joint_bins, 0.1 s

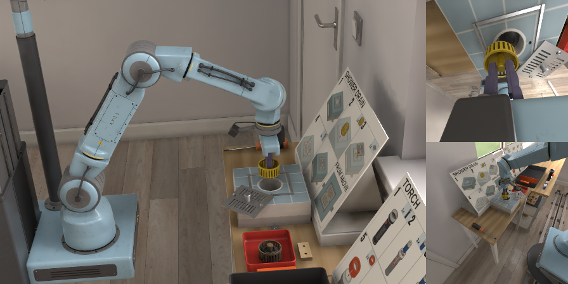R joints 3 25 0 90 -22 76 -24, 575 -22 133, 0 0 -100, 0 -100 0, 13. Torso joints 345. Base. Camera 404 -1583 1078, 1 87 -49, 100 -5 -5

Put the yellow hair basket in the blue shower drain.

129 129 128 130 130 124 128 0 128 128 128 128
